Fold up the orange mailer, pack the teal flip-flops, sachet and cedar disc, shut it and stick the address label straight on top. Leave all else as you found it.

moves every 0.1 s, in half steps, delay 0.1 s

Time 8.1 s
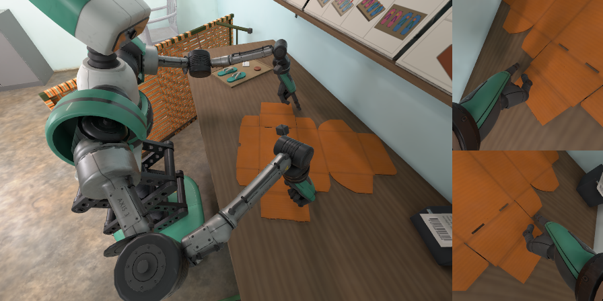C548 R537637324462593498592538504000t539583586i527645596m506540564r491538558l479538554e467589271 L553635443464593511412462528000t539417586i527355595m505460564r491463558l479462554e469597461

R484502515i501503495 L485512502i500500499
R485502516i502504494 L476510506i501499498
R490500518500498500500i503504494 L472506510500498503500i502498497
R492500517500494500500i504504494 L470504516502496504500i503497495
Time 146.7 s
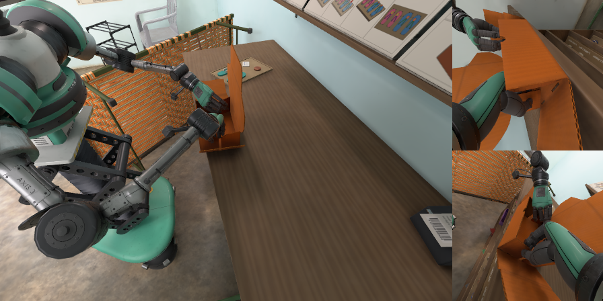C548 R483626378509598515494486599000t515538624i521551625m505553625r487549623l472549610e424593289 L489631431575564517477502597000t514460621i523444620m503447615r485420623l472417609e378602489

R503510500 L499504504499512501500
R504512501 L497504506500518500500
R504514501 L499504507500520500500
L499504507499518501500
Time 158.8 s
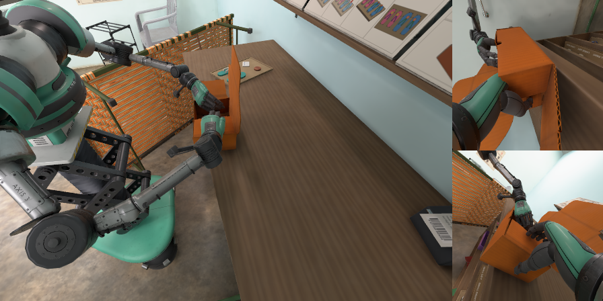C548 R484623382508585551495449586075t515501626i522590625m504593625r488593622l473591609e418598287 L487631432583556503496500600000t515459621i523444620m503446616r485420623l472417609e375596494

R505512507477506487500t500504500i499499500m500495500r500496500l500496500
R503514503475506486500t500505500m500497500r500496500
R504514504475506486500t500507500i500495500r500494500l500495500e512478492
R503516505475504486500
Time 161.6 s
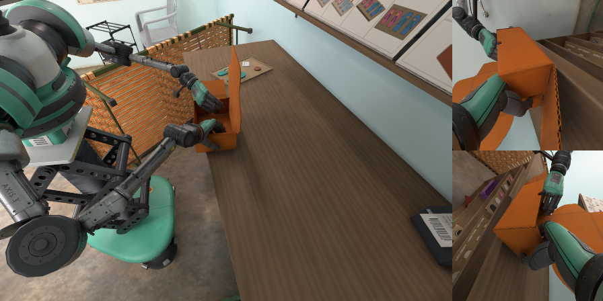C548 R487634379555583509495493600021t516530623i521565625m504566625r488563622l472564609e417592281 L487631432583556503496500600000t515459621i523444620m503446616r485420623l472417609e375596494

Rt500507499i500493499m500496500r500497500
Rt500508498m500496499r500497500l500498500
Rt501509497i500493498m500496499r500497499l500497500
Rt501511497i500493498m500496499r500496499l500497500
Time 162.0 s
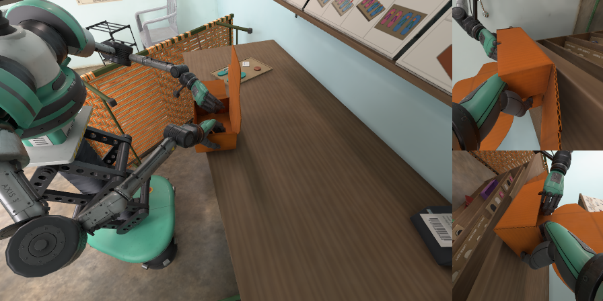C548 R487634378555583509495493600013t516533623i521561624m504561624r488560622l472562609e417592281 L487631432583556503496500600000t515459621i523444620m503446616r485420623l472417609e375596494

R500500503t501511497
Rt501513496i499494498m500497499r500497499l500498500
Rt502515495i499493498m500496499r500496499
Rt502516495l500498500
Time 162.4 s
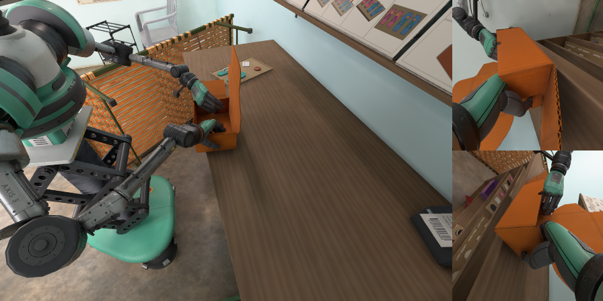C548 R487634378555583509495493600010t515534623i521558624m504559624r488559622l472559609e417592281 L487631432583556503496500600000t515459621i523444620m503446616r485420623l472417609e375596494

Rt502517494i500493498
Rt502518494m500497500r501496499l501498499
R499502504t502518494i500494499m500496499l501497499
R499508504t502520492i500493498m500495498
R500514503t502516495i500495499m500496499l501498500
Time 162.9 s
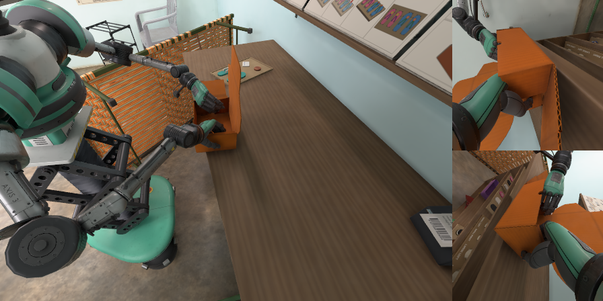C548 R487634378555583509495493600005t516536623i521555624m504556624r488557622l472558609e417592281 L487631432583556503496500600000t515459621i523444620m503446616r485420623l472417609e375596494

R500520503t502512497i500499500m500498500r500497499
R500526503t502508498i499500500m500499500r500498499
R502530504t502506499i500501501
R502528504t504505499i500502501m500500499r500499500
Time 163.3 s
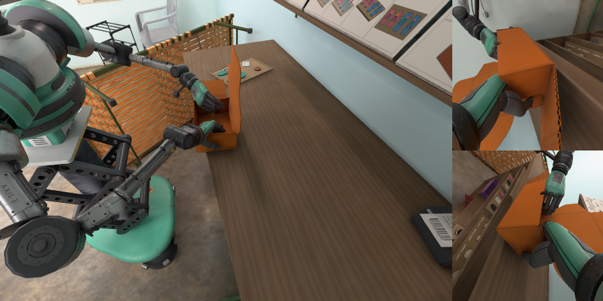C548 R487635378556582509495493600006t514535623i521555624m504556625r488557622l472558610e417592281 L487631432583556503496500600000t515459621i523444620m503446616r485420623l472417609e375596494

Rt504504499i500499500m500501500r499500500l500499500
R501520501499502501500t504504499i500499499l499499500
R501518501t502503499r500499500l500499500
Rl501498499
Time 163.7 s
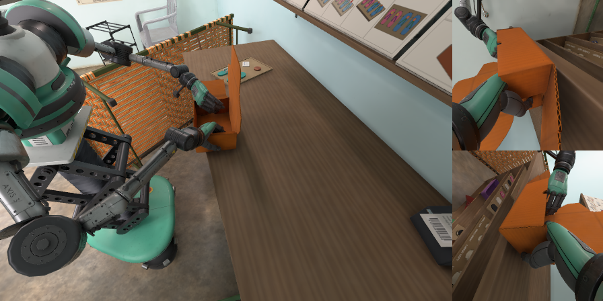C548 R487637378555583509495493600008t514533624i521555625m504557624r487557622l472557610e417593282 L487631432583556503496500600000t515459621i523444620m503446616r485420623l472417609e375596494

Rt501503499i500501500
R503520500t502501500i500503501m500503501r500502500l500502500
R503522500t501497500i500508501m500507501r500508500l500507500
R503526500t501494501i500511501m500510501r500509500l500511500
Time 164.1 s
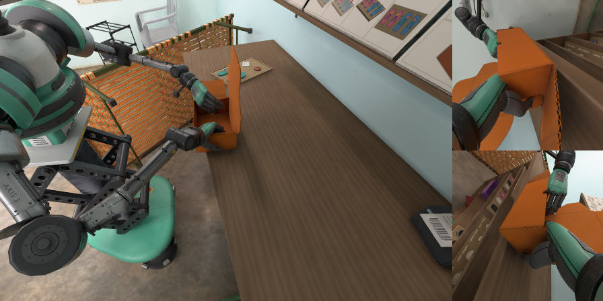C548 R487637379555583509495492600011t514532624i521557625m504558625r487558622l472558609e417593282 L487631432583556503496500600000t515459621i523444620m503446616r485420623l472417609e375596494

R503526500r500508500l500510500
R504526498
hold
Rr500501500
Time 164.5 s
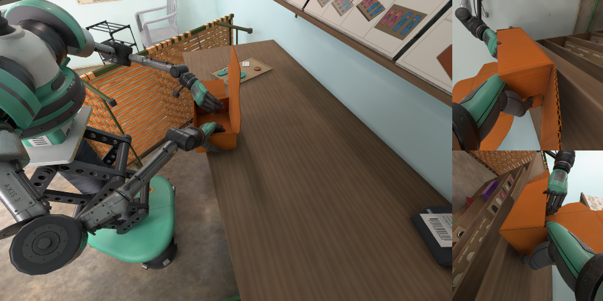C548 R487638379554584509495492600026t515526625i521567626m504567626r487567622l472569609e417593282 L487631432583556503496500600000t515459621i523444620m503446616r485420623l472417609e375596494

hold
R504522498t500505500i500497500m500497500r500496500l501496500 Lt503487494i499503498m501506496
R504510498498500496500t500506500i500494500m500494500r500494500l501494500 L499514499t501495499i500501500m500502499
R506498500t500506500r500494500 L499508499t500499500m500501500r500501500l500501500
R506496500t500506500i500494500m500494500r500494500l500495500 L500492500t500499500i500501500r500503500l500502500
R503498500500500494500t500500499i500494500m500494500r500494500l500495500 L500474500r500504500l500504500
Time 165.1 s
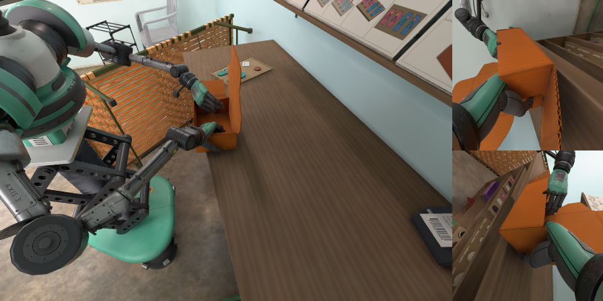C548 R487637379553584509495493600017t515530625i521562626m504562626r487562622l473564609e417593282 L487631432583556503496500600001t515461622i524444620m502446616r485420623l472417609e375596494

Ri500494500m500494500r500494500l500495500 L500452497m501501499r501505500l500504500
R500500500i500494500m500494500r500494500l500494500 L500438497r501505500l500504500
R504500501500498500500i500494499m500494499r500494500l500494500 L500436500t500496499r501505500l500504500
R511500502500496500500t501505499i500497499m500498499r500495500l500494500 L499444507500500497500t500496498i500501500r500505500l500505500
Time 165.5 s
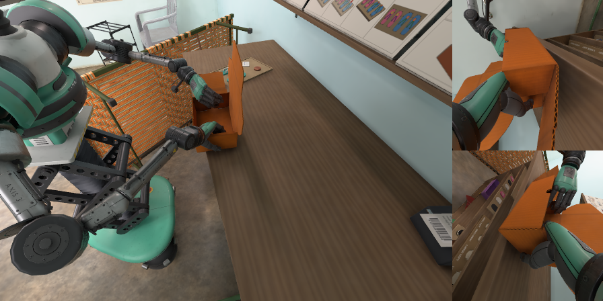C548 R488637379555583509495493600010t515531624i521555626m504555626r487555622l472558609e417593282 L487622432584554503497500600002t515462622i523445620m503445617r486425623l472422609e375594496

R519502503500494500500t502516495i499492496m501497497r501497499 L492466544504498493500t501494498i500502500m500503498r500504500l500505500
R521504503497492500500t503526491i499487494m501494496r501495498 L485486586508496485500t501494497i499503499r500504500l500504500
R523502504497492500500t502524491i499484493m501492496r501493497 L480494606509494481500t501493497m501506496l500504500
R524504503497494500500i499483492m500491495r501492496l501498499 L482492610510492480500t502491497l500504500
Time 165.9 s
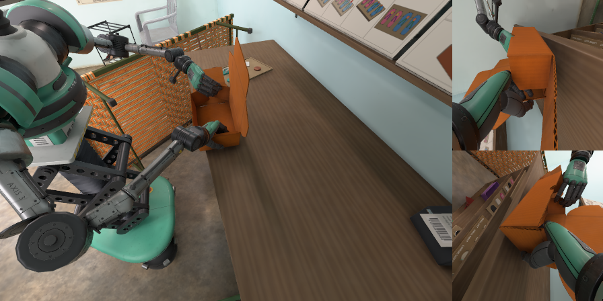C548 R491636380555583513489492599005t515535623i521555625m504555625r487554623l472552610e419592284 L485614441587549505496497600005t514463623i523447620m502441618r486431623l472428609e370588501

R525508496496496502500m500490495r502490495l501496499 L483492614509492481500t503501501i499492505m502500503r502506498l501502500
R521500503500494500500i499484493m500493496r501493497l500498499 L480504609505494488500t501511503i500489506m500489509r502503499l501502500
R520500505500494500500t501520492i499486494m501494497r501496498 L479514607493496499500t500512503i499490505m501490508r501502499
R516500503500494500500t501522491i498485493r501496498 L476522599481498510500m501495504
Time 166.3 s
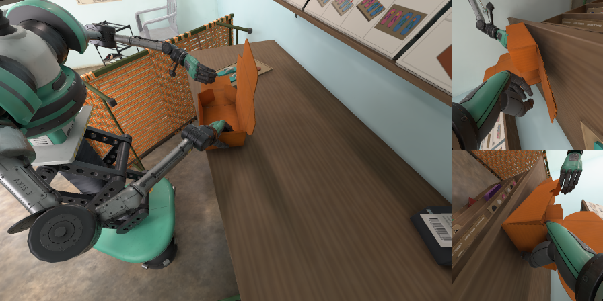C548 R496637381554583515484493598004t516535623i522554625m504553624r487551622l473550609e422592287 L481612464592538511491493599009t515464623i522441624m503440622r487434622l472432609e357579506

R507506504t500520492i497487494m500495498r501495498 L476526575467502519500
R501510501t500522491i497485493m500494497l501500500 L477530547455504527500e500522492
R500510500t500524490i497484493 L480532525449502530500e511522491
Ri498485493r501494497 L485532514449502530500e515526489
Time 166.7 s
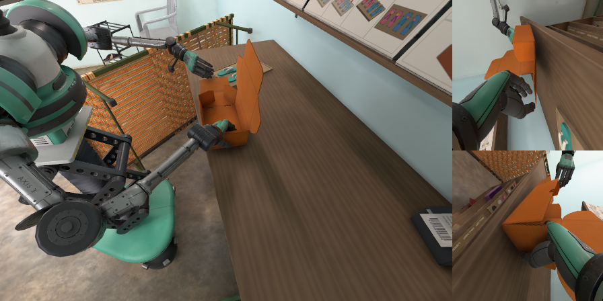C548 R498637381553583516481493598004t516535623i522554625m504553625r487552622l473551609e424593289 L476618480586550500492515599020t515471624i521436626m504435626r487435622l473432609e352582505

L489528506451502528500e518536483
L490526502449502527500e517546478
Re498498496 L490524499449500527500e518550471
L491522498449500527500e518550468
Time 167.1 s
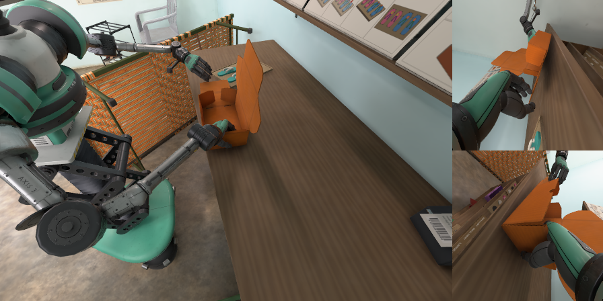C548 R497637381552584516481493598004t515535623i519554625m504553625r487551622l473551609e424593289 L472624482574563476486548587021t515471624i521436626m504435626r487435622l473432609e356590502

R501508499 L491518498449498524500e519552464
L493518496449498524500e518550462
L493516496449498524500e518544462
L493510496453498522500e515538465
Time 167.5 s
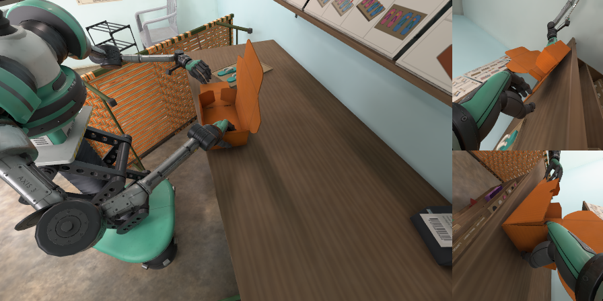C548 R497637381552584516481494598004t515535623i519554625m504553625r487551622l473551609e424592289 L470628481562562452474574562021t515471624i521436626m504435626r487435622l473432609e360601494

L496506496471498514500e507522477
hold
L501500501499500501500
hold
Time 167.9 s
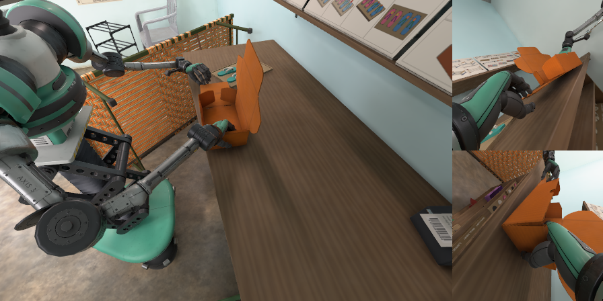C548 R498637381552584516481493598004t515535623i519554625m504553625r487551622l473551609e424592289 L468629480556556439465583544021t515471624i521436626m504435626r487435622l473432609e362606489

Rt500523491i501485494m500495498l499500500
hold
hold
L500500500
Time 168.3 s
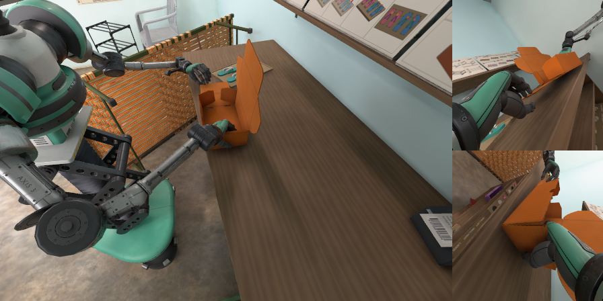C548 R498637381553584516481493598004t515535623i522554625m504553625r487551622l473551609e424592289 L468629480556556439465583544021t515471624i521436626m504435626r487435622l473432609e362606489

hold
hold
hold
L501500517
Ri497486494r502493497 L500498535
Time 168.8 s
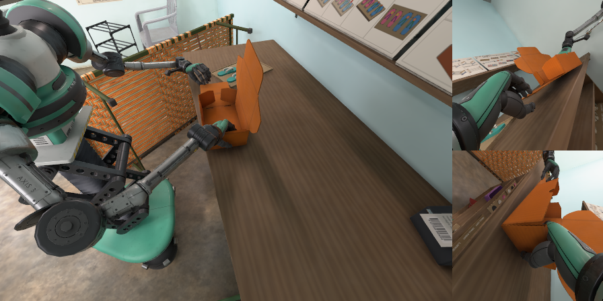C548 R498637381553583516481493598004t516535623i523554625m504553625r487551622l472551609e424592289 L468629480556556439465583544021t515471624i521436626m504435626r487435622l473432609e362606489

R503508500496496496500 L499500543
R506508503491494495500 L501500538
R509506502490494496500 L501500523
R509504502489494498500
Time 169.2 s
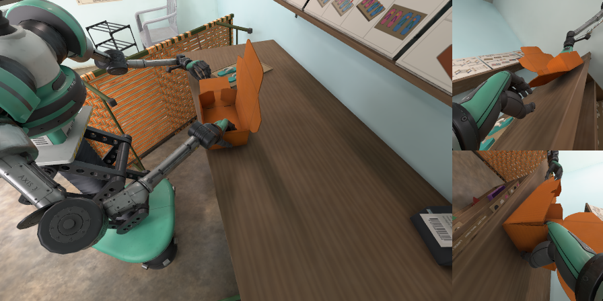C548 R498637382553583514478498598004t516535623i521554625m504553625r488551622l472551609e425592289 L468629489556556439465583544021t515471624i521436626m504435626r487435622l473432609e366604490

R510504504488492495500 L501500501
R507502504491492495500
R504502501494496497500t499523490i499485493m501496498
hold
